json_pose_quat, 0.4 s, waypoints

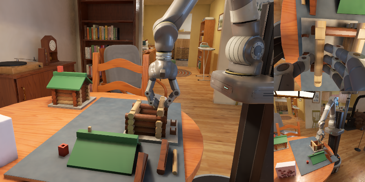R 421 72 145, 0 0 -100, 97 -24 0, 18, tips 0 -22 175, 30 19 178, 0 19 177, -30 19 178. Base. Camera 566 832 404, -6 -96 -27, -100 5 2
{"arm": {"position": [0.421, 0.072, 0.145], "rotation": [0.001, 0.788, 0.616, 0.000], "gripper": 0.018, "thumb": [0.000, -0.022, 0.175], "index": [0.030, 0.019, 0.178], "middle": [0.000, 0.019, 0.177], "ring": [-0.030, 0.019, 0.178]}, "base": [0.000, 0.000, 0.000]}

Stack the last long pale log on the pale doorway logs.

{"arm": {"position": [0.421, 0.072, 0.141], "gripper": 0.004, "thumb": [0.000, -0.009, 0.170], "index": [0.030, 0.011, 0.175], "middle": [0.000, 0.014, 0.175], "ring": [-0.030, 0.012, 0.175]}}
